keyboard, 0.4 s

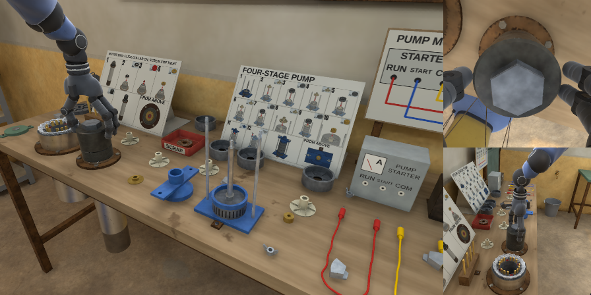R -404 376 807, 1 100 0, 98 -1 -21, 104, tips 0 -64 176, 15 62 178, -15 62 178. Camera 486, 1 48 88, 100 -2 0

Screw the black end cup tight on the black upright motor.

> d1 e1 x29 thumb 0 10 0 index 0 -13 0 middle 0 -16 0
